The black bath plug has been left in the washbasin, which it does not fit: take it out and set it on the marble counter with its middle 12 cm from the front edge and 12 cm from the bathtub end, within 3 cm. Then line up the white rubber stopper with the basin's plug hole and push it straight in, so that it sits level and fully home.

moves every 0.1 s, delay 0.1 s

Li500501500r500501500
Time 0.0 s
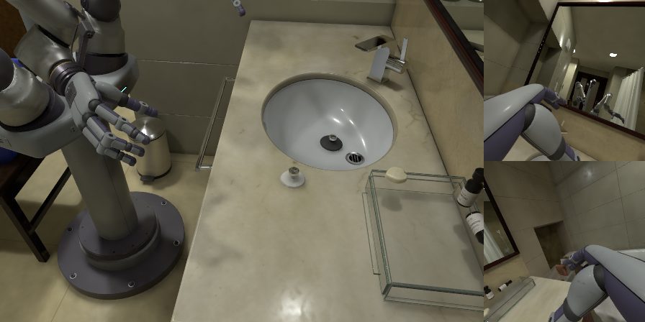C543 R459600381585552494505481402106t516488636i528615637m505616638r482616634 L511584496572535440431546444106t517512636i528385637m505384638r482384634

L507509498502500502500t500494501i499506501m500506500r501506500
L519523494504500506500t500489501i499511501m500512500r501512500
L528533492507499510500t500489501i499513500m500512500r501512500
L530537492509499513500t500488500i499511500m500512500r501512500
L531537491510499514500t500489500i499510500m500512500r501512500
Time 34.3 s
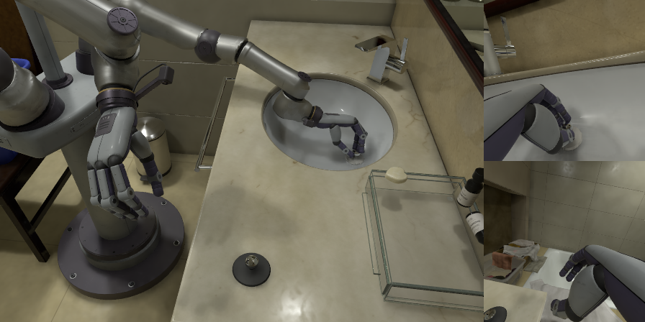C543 R463614351537587467470477407045t517521637i525582638m506583638r485583633 L586687463546579459411538473016t517465636i524432638m506433639r487439633

Lt500502500i500499500m500499500r500497500
Lt500502500i500499500m500498500r500497500
Lt500505500i500495499m500493499r499493500
Lt500510500i501488499m500488499r499486500
Lt499512500i502484499m500486499
Lt499513501i501491500m500492500r499488500
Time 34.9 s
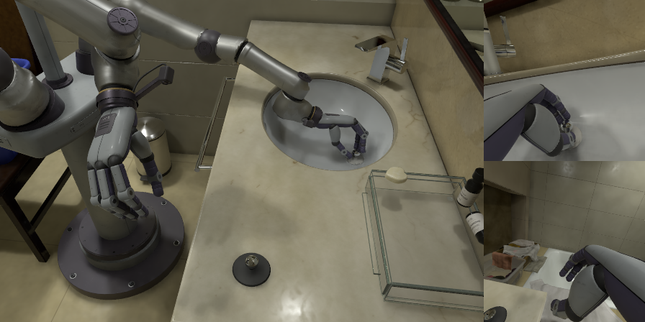C543 R463614351537587467470477407045t517521637i525582638m505583638r485583633 L585688463546579459411538473028t518469636i525425638m505425638r487431633

Lt498512501i500498500r499492500
Lt498511501
hold
hold
Lt499500500i500501500
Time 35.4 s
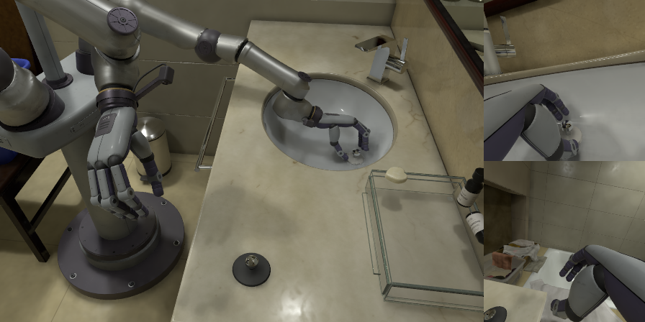C543 R463614351537587467470477407045t517521637i525582638m506583638r485583633 L585688463546579459411538473049t517482637i525417638m506417638r485417633

hold
Lt499498500
L501500500t499503500i500496500m500496500r500496500
L501495500t499510500i501491501m500490500r499490500
L501489500t500513500i501490501m500490500r499490500
L499479499t500509500i501493500
L498470501500499501500t501502500
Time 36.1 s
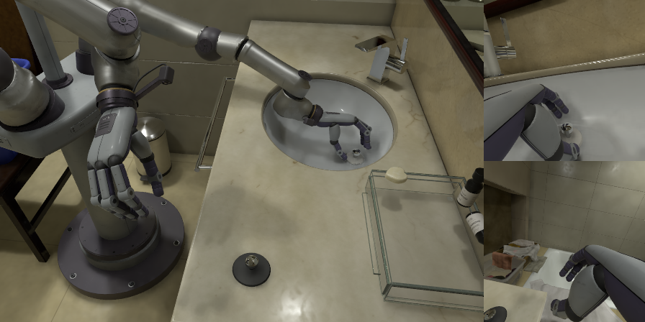C543 R463614351537587467470477407045t517521637i525582638m506583638r485583633 L586686463546579459411538474063t516489637i526410638m505409638r485409633

L494459502501497501500
L489455503502495502500t500498500
L485451503503493504500
L483453505503491505500t500499500
L481454505503490505500
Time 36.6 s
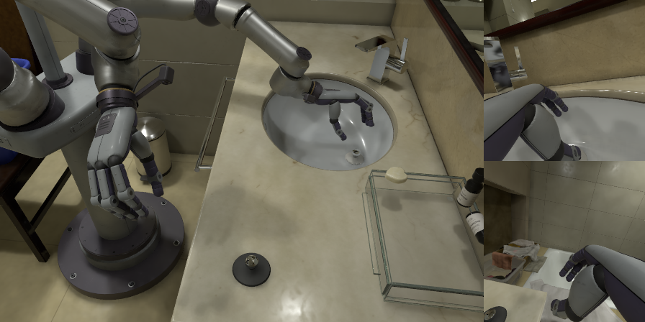C543 R463614351537587467470477407045t517521637i525582638m506583638r485583633 L582664464546581464412536468067t516491637i526407638m506407638r484407633

L480455506504490505500
L478456507503491504500
L476460509502492504500
L473472513502495503500
L473485514
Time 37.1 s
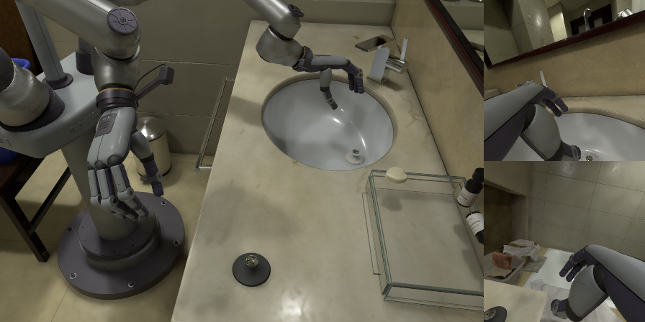C543 R463614351537587467470477407045t517521637i525582638m506583638r485583633 L570640469546586476417532454067t516491637i526407638m505407638r484407633

L482494509
hold
hold
hold
hold
